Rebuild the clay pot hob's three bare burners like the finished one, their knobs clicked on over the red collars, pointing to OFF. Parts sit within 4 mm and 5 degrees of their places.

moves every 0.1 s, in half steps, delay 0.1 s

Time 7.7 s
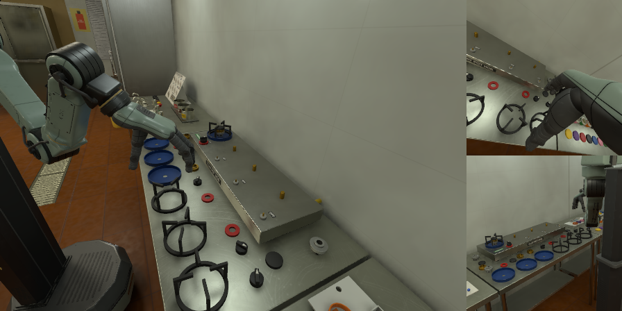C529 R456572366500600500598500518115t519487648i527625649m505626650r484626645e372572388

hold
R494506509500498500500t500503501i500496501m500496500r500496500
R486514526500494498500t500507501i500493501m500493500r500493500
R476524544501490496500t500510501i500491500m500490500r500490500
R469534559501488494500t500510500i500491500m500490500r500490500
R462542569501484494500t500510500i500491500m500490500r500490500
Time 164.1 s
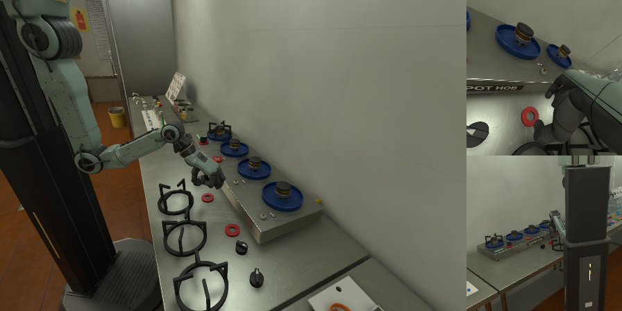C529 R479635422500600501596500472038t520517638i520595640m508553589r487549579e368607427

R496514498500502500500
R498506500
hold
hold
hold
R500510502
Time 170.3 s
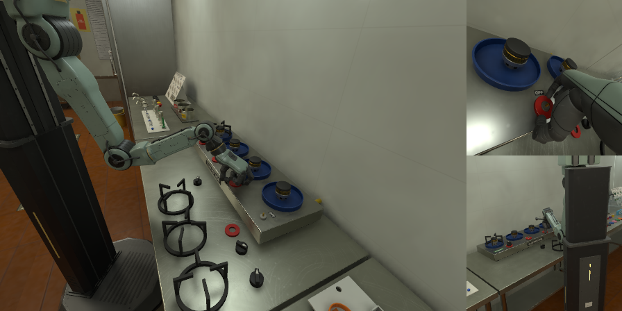C529 R508632427500600500596500471028t521524629i523588630m508554576r487551568e396602428

R500498500t500499500i500499500
R500494500i500501500
R500492500
R500490500t499499500
R500490500t499498501i500501501
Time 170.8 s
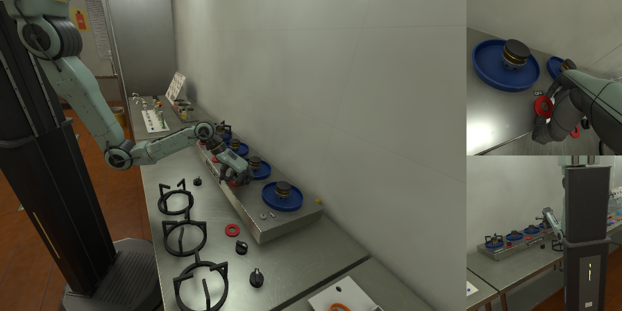C529 R508631427500600500596500471031t521522630i522590630m508554576r487551568e397602428

Rt500494507i498504508m500500501r500500501
Rt498494509i498506511m500499506r500498506
Rt498497506i498504507m500498509r500499506
Rt498500502i499502502m500499509r500499507
R500502498t499501501m500500506r500499506
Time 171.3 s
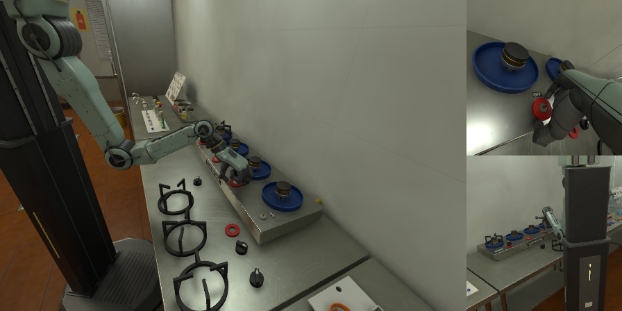C529 R508630427500600500596500471038t519516638i520594640m508552585r487550574e397602428

R499488488500504502500t501500500i499502500m500500504r500499505
R498474472502510502500i499502500r500499503
R495470446500518500500
R491478422500524500500i500499500
R490490407500530500500i500499500
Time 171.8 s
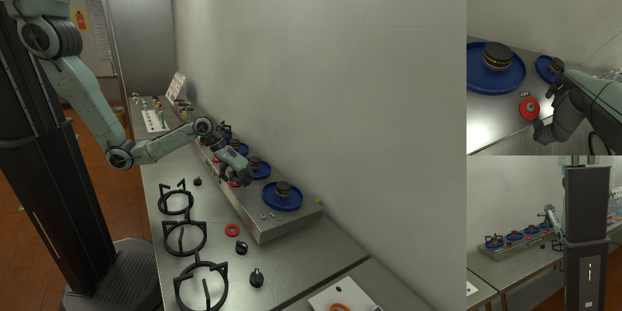C529 R507624415500600500591500459039t520516638i520596640m508552589r487548580e399601426

R491504398500532500500
R491514394498534500500
R489518399498532500500
R490528410498528500500
R494540426498524500500
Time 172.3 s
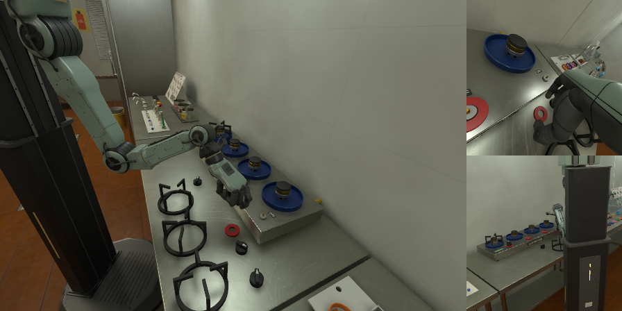C529 R504630386500600501574501432038t520516638i520596640m508552589r487548580e400601420

R496542448498518500500
R497536468498510500500
R497524484498504500500
R499514494
R500508498500502500500
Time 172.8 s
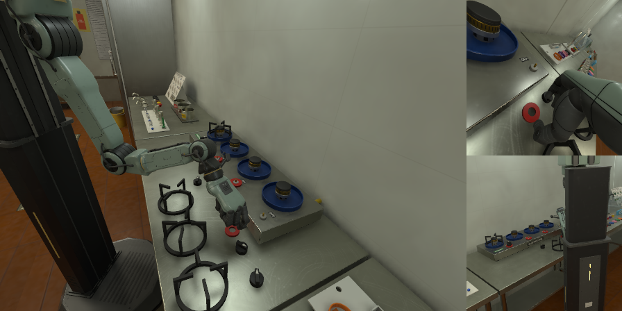C529 R503637379500600500569500427038t520516638i520596640m508552589r487548580e399601419

hold
hold
hold
R502510504
R504520504
R504532506498500498500
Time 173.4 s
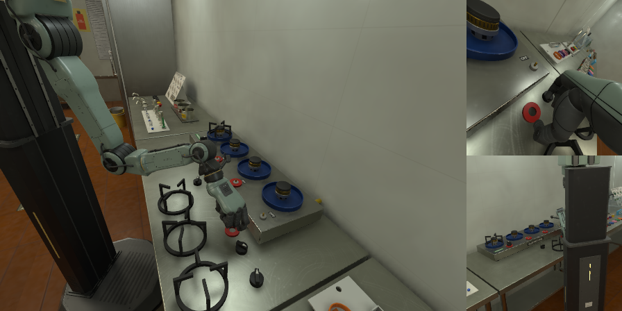C529 R504638380500600500568501427038t520516638i520596640m508552589r487548580e399601419

R506538505
R504536506
R502530502
R500524500
R498516498
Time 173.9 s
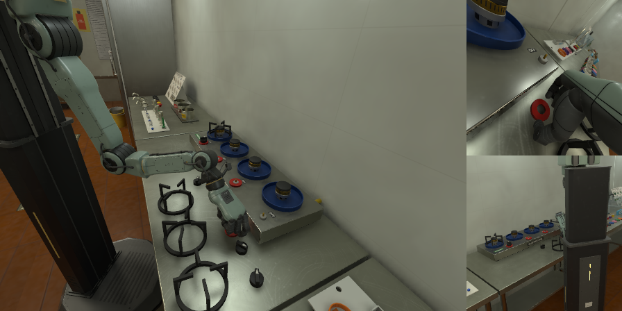C529 R505648381500600500568500427038t520516638i520596640m508552589r487548580e398601420

R498510500
R498512500t500502497i500498497
R500514500t502506492i502495492
R500518498t502506492i502495492
R500514498t501505494i501496494
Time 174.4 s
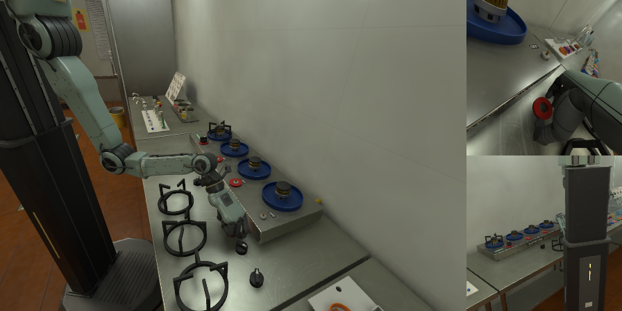C529 R505650381500600500568499427032t521521632i521591634m508552589r487548580e398601420

R498510500t501503498i501496498
Rt499498502i500499500
Rt499501503i500497500m500500499r500500499
Rt500506501i501493498m500500496r500500496
Rt500509500i501491498
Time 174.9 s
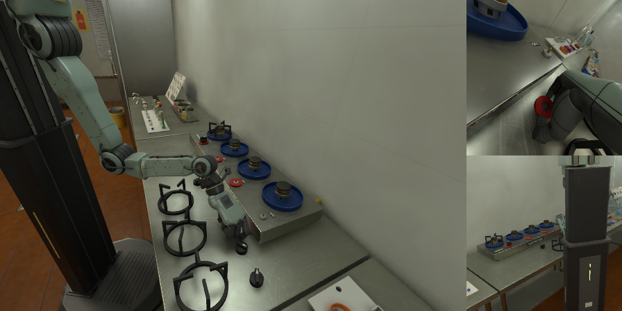C529 R505651380501600500568499427028t521524630i522589631m508552588r487548579e397601420

Rm500500496r500500496
Rt501509496i501491497m500500496r500500497
R500504500m500500496r500500497
R502488500m500500496r500501497
R502466500i501491498m500500496r500501497
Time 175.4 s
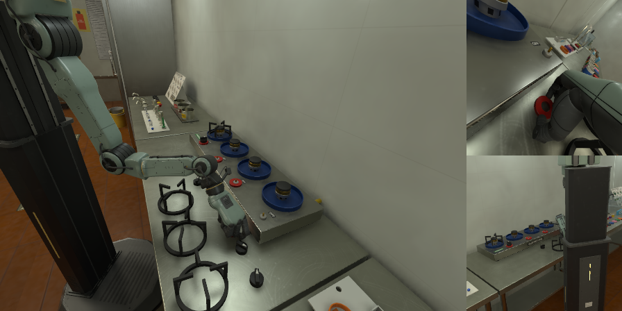C529 R505650381500600500568500427026t522524629i522588630m508552581r487549572e398602420

R506442499500498500500
R512426499500496500500m500501497r500501497
R522418498500494500500
R532418497500492502500
R550428498500488502500m500501499r500502499
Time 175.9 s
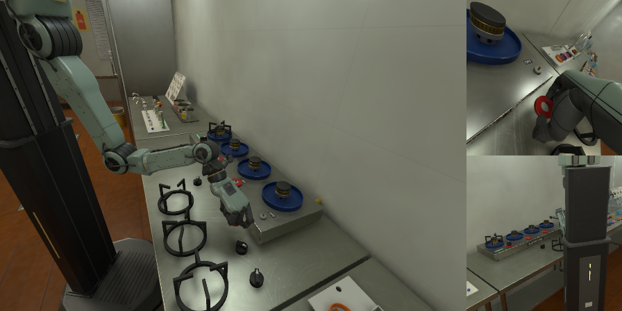C529 R509633380501600499571499429027t522525629i522588630m508553576r487550568e405599418

R566444496500484500500
R572462496500484500500
R568478496500484500500
R554494497500486500500
R538508499500492498500
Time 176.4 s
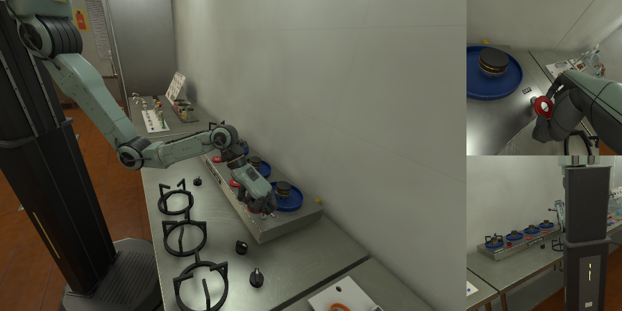C529 R526622379499600499580500440027t522525629i522588630m508554576r487552568e421590414

R520512500500496498500
R508508499
R502506500
hold
hold
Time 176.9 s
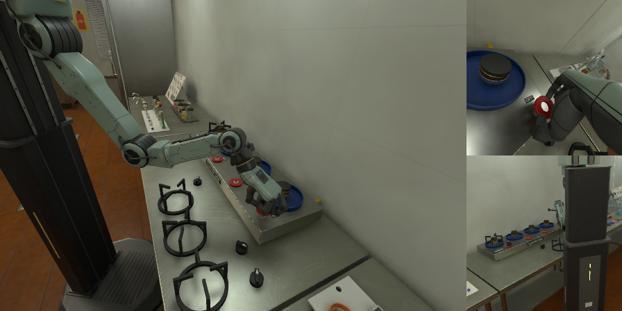C529 R530624379500600499582500442027t522525629i522588630m508554576r487552568e422589413

R500500500
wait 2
R500504500
R500510500
R500514500
R500516500
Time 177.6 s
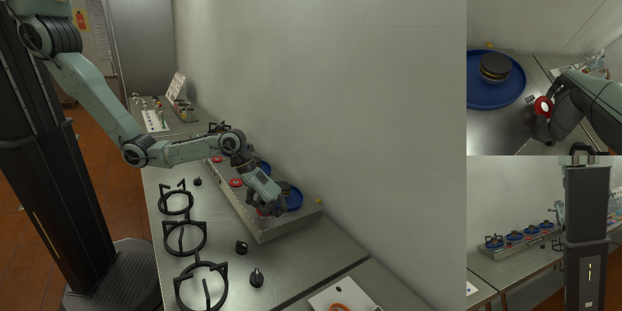C529 R530625379500600499582500442027t522525629i522588630m508554576r487552568e422589413

R500520500
R500522500
R500520500
R500518500
R500514500
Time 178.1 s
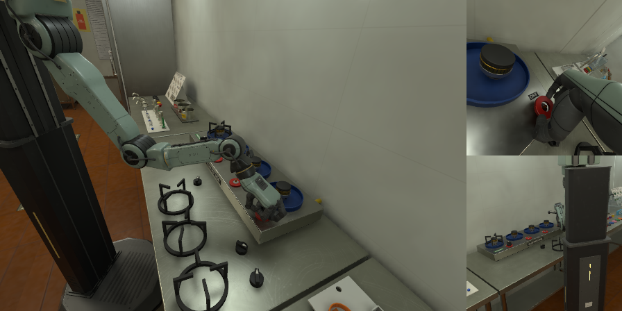C529 R530631379500600499582500442027t522525629i522588630m508554576r487552568e421590414

R500510500
hold
hold
R500504500
hold
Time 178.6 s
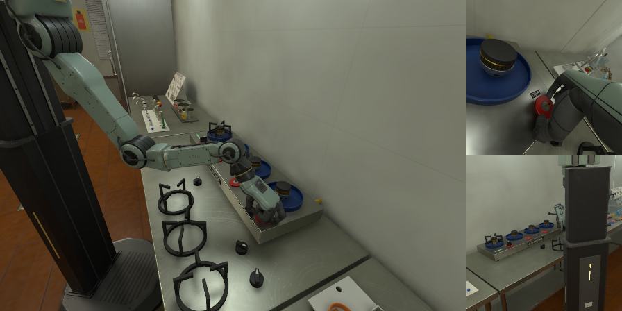C529 R530633379500600499582499442027t522525629i522588630m508554576r487552568e421590414

hold
R500500500t501507498i501493498
R500498500t500502500i500498500
R500496500t500499500i500500501
R500492500i500501500
R500490500t499499499
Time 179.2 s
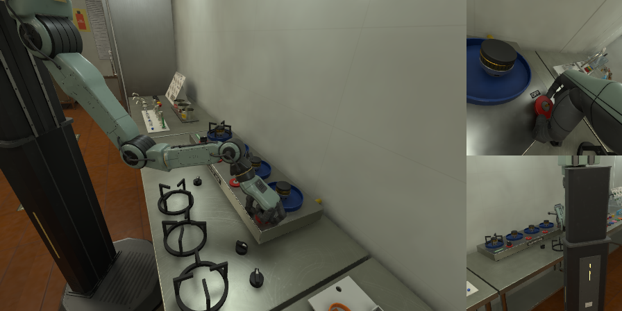C529 R530632379500600499582500442029t522523629i522590631m508554576r487552568e421590414

R500490500t500499500
R500494500t497497504i499502504
Rt500492511i498506511m500499504r500498503
Rt498494509m500499507r500499506
Rt497498505i499502504m500500507r500499506
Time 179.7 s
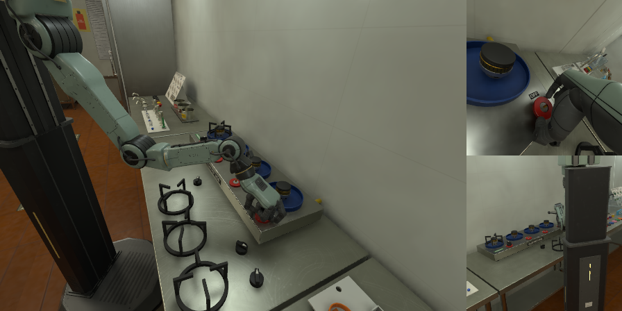C529 R530630379500600499582499442037t521517637i520593638m508553578r487551570e421590413

R500502500t499500501i499502501m500500507r500499507
R500494496t497500500i499502500m500500506
R497482490t499499500i500501500m500499505r500498504
R496474480t501499500
R493472470t502500500
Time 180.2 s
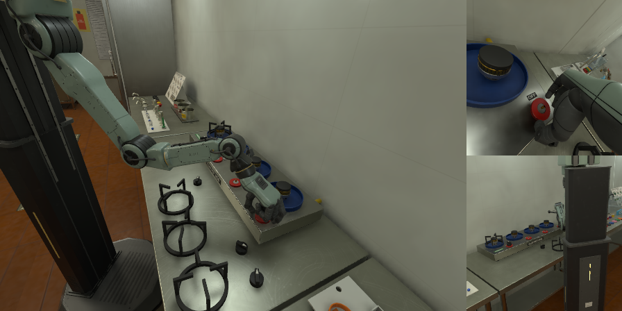C529 R530627378500600499582500442038t518517639i520596641m508552589r487548579e422589412

R493480470r500500501
R496490476
R499496488
R500498496
hold
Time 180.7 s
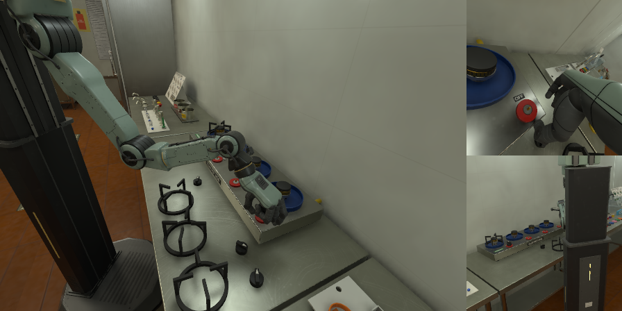C529 R529623372500600499582500443038t519517639i520596641m508552589r487548580e422588410

hold
Rt501499501i500501501m500500502
Rt501493505i502508506m499501514
Rt503484508i504519509m498517540
Rt501477507i508523506m499544553
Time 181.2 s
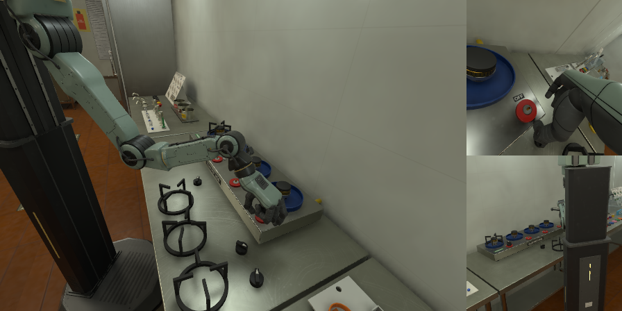C529 R529623372500600499582500442046t520512643i521603645m508552600r487548580e422588410

Rt500479503i508514502m501568540
Ri506505501m502552518
Rt498495499i503504499m501529502
hold
Rt499499500
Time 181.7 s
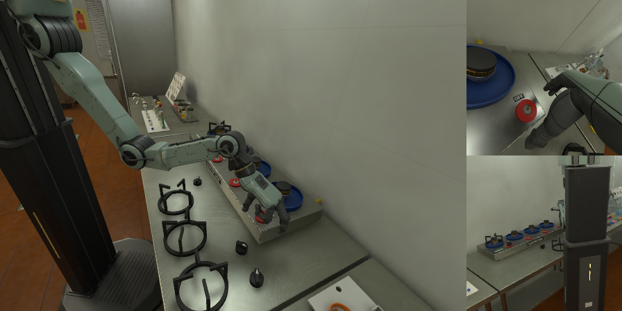C529 R529623372500600499582500442115t520488647i530622650m508623650r487548580e422588410

hold
Rm500501500
hold
R497500490500496500500t500504501i501500499m500496500
R494500472500492500500t500507501i501496499m500492500
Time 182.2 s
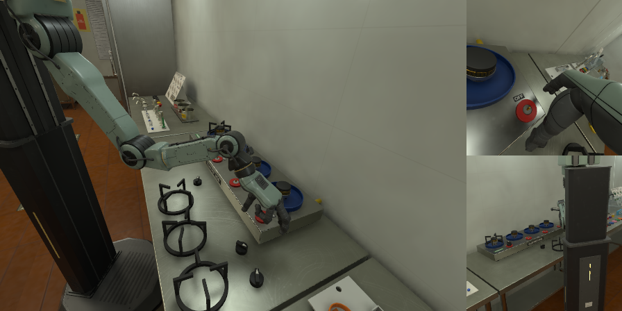C529 R529623372500600499582500443115t519487647i530620651m508625650r487548580e422588410

R490502451500488500500t500509501i501494499m500489500
R486506431500484500500t500510500i500494498m500489500
R485512415502480500500t500510500i500493499m500490500
R484516407502478500500t500510500i500492500m500490500
R482520409500478500500t500510500i500491500m500490500
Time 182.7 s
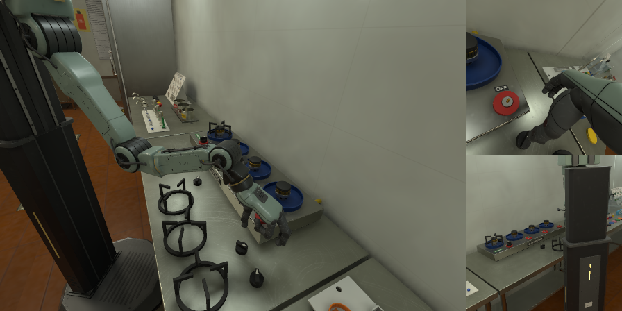C529 R525626351500600500591500458084t520504649i531607650m508607650r487548580e421586399

R483522419500480498500t500511500i500490500m500489500
R487524437500484498500t500511500i500489500m500489500
R490524455500490500500t500509500i500495500m500495500
R494522474500494500500t500503500i500495500m500496500
R497514488t500502500
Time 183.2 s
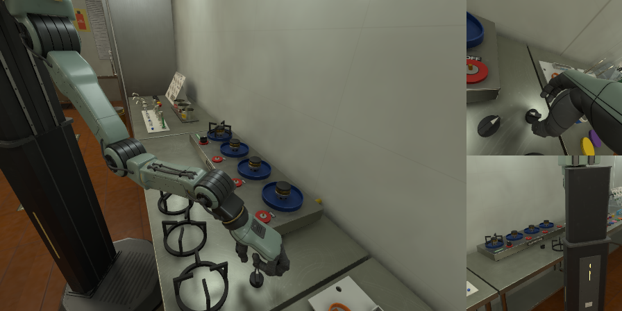C529 R522632336500600501596500471057t520518649i531595650m508594650r487548580e421582389

R497508494
R500504498t499500500
Rt500502500i500499500m500499500
R500500500500498500500t500501500i500501500m501500500
Ri500501500
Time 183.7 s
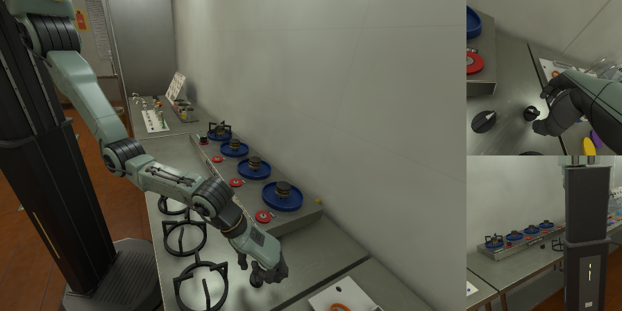C529 R522634335500600500596500471054t519519649i531592650m508592650r487548580e421581388

Rm500501500
hold
R500504504
R503512508i500499500
R503524510
R503534508
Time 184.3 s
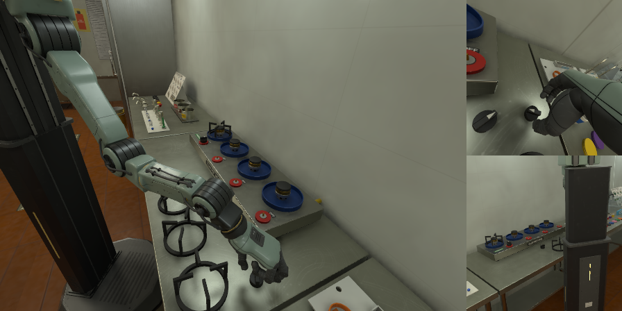C529 R522635336500600500596500472054t519520649i531593650m508593650r487548580e421582389

R501536506498502500500
R500530502
R500524500t500504500i500497500m500497500
R500518500t500505500i500495500m500495500
R500514500t500505500i500495500m500495500
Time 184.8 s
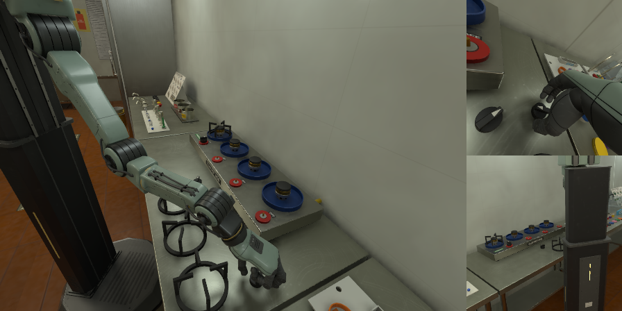C529 R522644337500600500596500471050t519522649i531591650m508591650r487548580e421582390

R500508500t500504500i500495500m500495500
R500502500t500504500i500495500m500495500
Rt500504500i500495500m500495500
Rt500504500i500495500m500495500
R500500500t500505500i500495500m500495500
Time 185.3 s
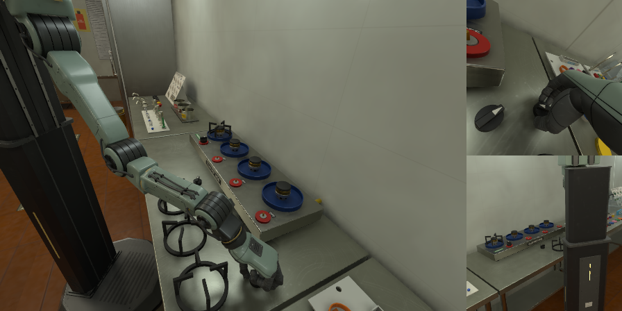C529 R522646337500600500596500471035t520528649i531582650m508583650r487548580e421582390

Rt500501500i500499500m501500500
Rt501514497i499494498m500495498r500500498
Rt502527492i498488496m499489495r500500496
Rt503535488i498483495m499484494
Rr500500496
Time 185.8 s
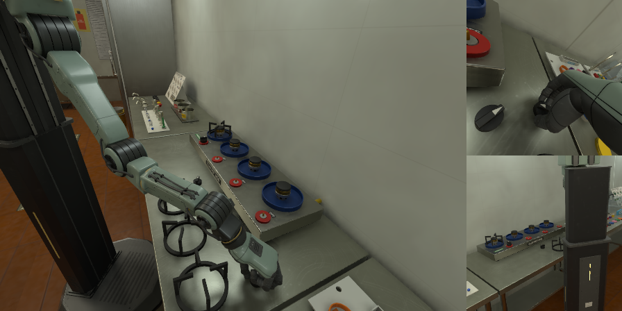C529 R522646337500600500596500471029t520532648i531580650m508581649r487548576e421582390

Rt503533489i498482495m500483494r500500497
Rr500500497
R500490502r500501497
R500472502
R503454510500506500500t503533488r500501497
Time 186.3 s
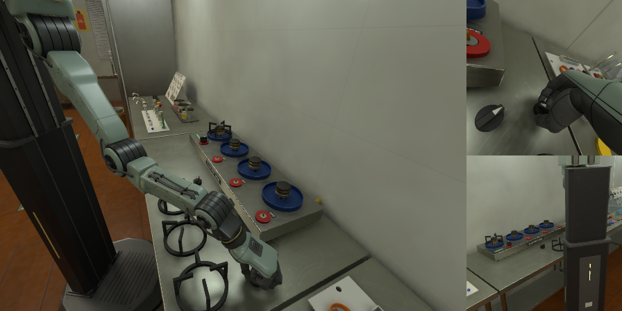C529 R522643337500600500596500471029t520532648i531579650m509581649r487549571e421582390

R504446522500516500500
R507448536500524500500r500501497
R508458544500530500500
R510466547500534502500
R510470547500534502500r500502499
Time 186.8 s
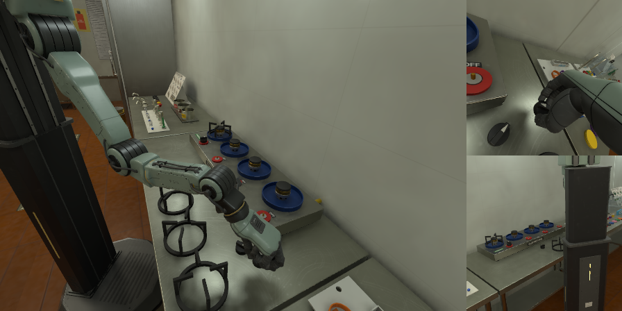C529 R524631345500600500588499452029t520532648i531579650m509581649r487550568e421586398

R510470547500532500500
R510470549500532500500
R510472549500534502500
R510474547500534502500
R510478547500534500500
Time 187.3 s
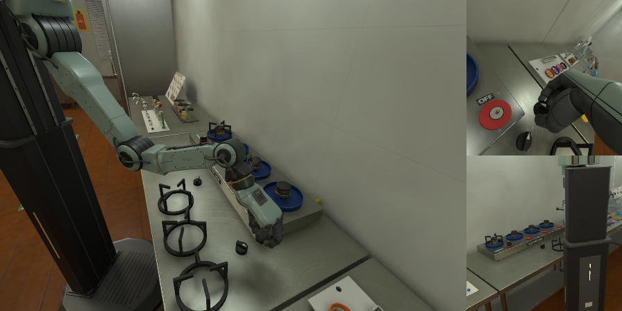C529 R527623358500600500567500426029t520532648i531579650m509581649r487552567e425586407

R510478547500534500500
R510480547500532502500
R510482549500532502500
R510486547500532500500
R510490541500528500500
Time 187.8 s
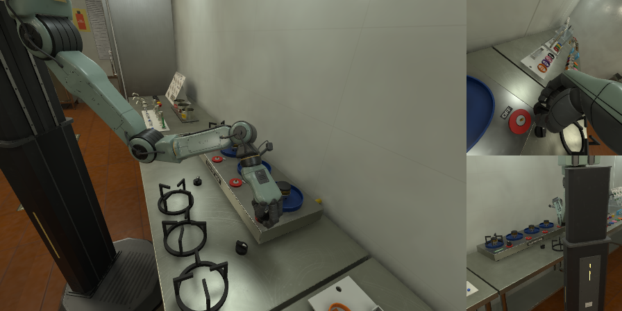C529 R529617372500600499540499408029t520532648i531579650m509581649r487552567e432582415

R507496534500524502500
R506502526500518502500
R504508518500512500500
R501510510502506500500
R501508506
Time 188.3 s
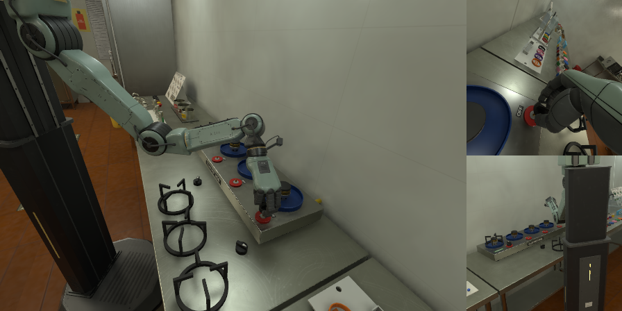C529 R531618379500600500523500403029t520532648i531579650m509581649r487552567e436579418

R500504502500502500500
hold
hold
hold
R500504500500502500500t504533488
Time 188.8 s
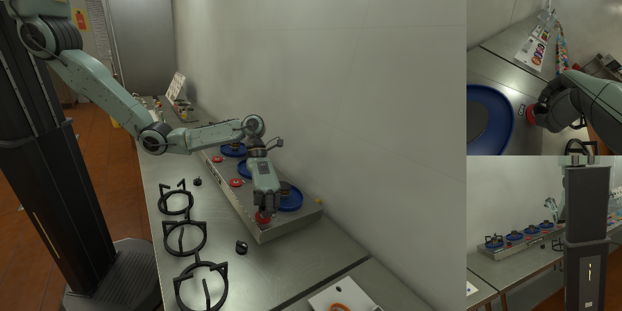C529 R531619380500600500521500402029t520532648i531579650m509581649r487552567e436579419

R498510502500504502500
R498514502498504502500
R500514500
R500514500
R500516500
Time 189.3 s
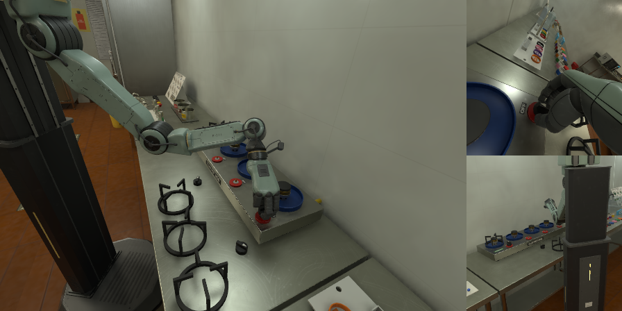C529 R531623380499600499519499402029t520532648i531580650m509581649r487552567e437578419

R500514500
R500510500
hold
R500502500
hold
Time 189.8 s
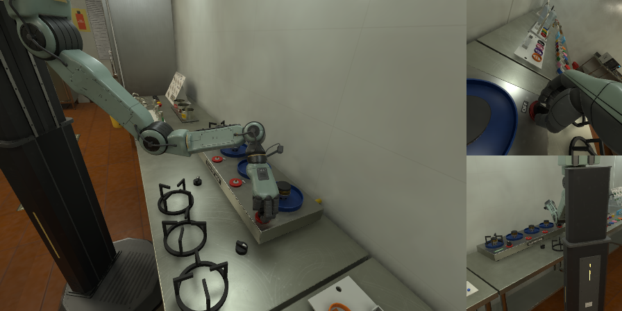C529 R531625380499600499519499402029t520532648i531580650m509581649r487552567e436579419

hold
R500502500t503525492i498486496m499487495
R500504500t501509498i499495499m500495499
Rt500499500i500501500m500501500
hold
Ri500501500m500501500
Rt500501500i500501500m500501500
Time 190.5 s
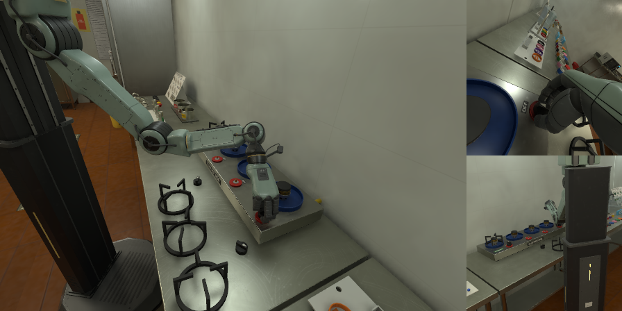C529 R531625380499600499519499402033t520529648i532581650m509582650r487552567e436579419

Rt500498500i500503500m500503500
Rt500494500i500507500m500506500r500498504
Ri499505500r500497507
Rt499497500m500502500r500497508
R500496500t499500500r500499507
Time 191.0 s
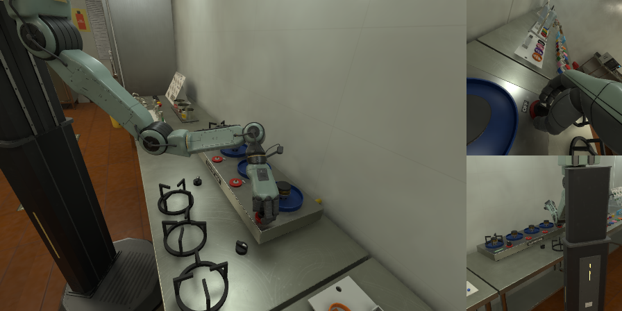C529 R531625380499600499519499402044t520524648i531588650m509588650r487549572e436579419

R500486500r500500505
R500472500r500500503
R500462500r500500502
R500460496
R500472482502500500500
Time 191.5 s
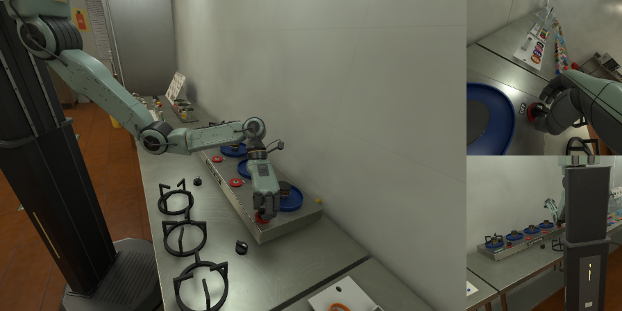C529 R531619380499600499519499402044t519525648i531588650m509588650r487549579e437578419

R503486466
R503496462
R501502468
R500502478500500498500
R501502488
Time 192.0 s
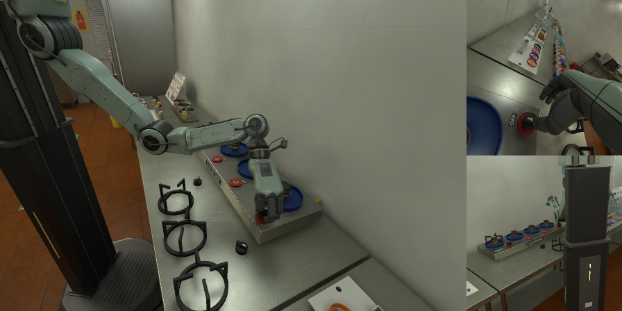C529 R531616371500600500519500402044t519525648i531588650m509588650r487549580e438576415

R499504494
R500506498
R500512500
R500518500
R498522502
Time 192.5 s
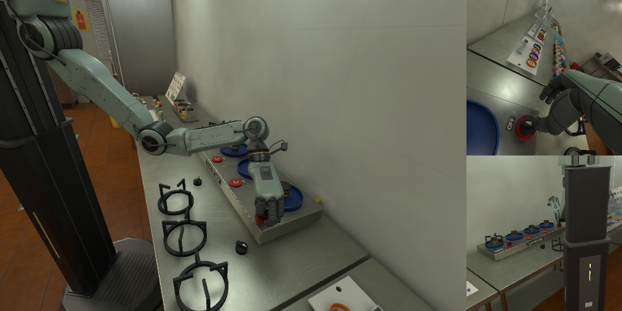C529 R531617370500600500519500402044t519525648i531588650m509588650r487549580e438576414

R498530500
R500532500t501500501
R498534500
R498534500t502500501
hold
